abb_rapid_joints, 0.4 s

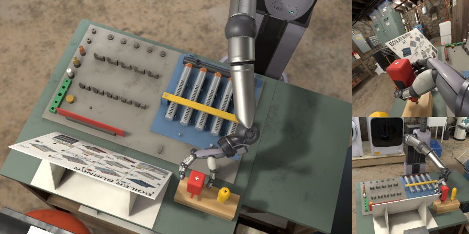R joints 102 -8 26 44 67 61 11, 761 -95 179, 93 0 -36, 0 -100 -1, 66, tips 12 0 104, 18 78 105, 3 78 105, -10 79 103. Torso joints 819. Base. Camera 1069 -79 1344, -37 -11 -92, -33 94 3
MoveAbsJ [102.4,-7.6,26.3,44.3,67.1,61.3,10.6], vmax, fine, tool0;
g_MoveTo 66.0;
Set_thumb [12.4,-0.1,104.2];
Set_index [17.7,78.4,105.4];
Set_middle [3.4,78.5,105.0];
Set_ring [-10.5,78.7,102.6];
Set_torso [819.2];
Set_base [0.0,0.0,0.0];

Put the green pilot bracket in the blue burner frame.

MoveAbsJ [114.2,-4.6,26.4,66.6,65.2,66.0,21.0], vmax, fine, tool0;
Set_thumb [12.5,-0.1,104.2];
Set_middle [3.5,78.5,104.8];
Set_ring [-10.4,78.3,102.5];
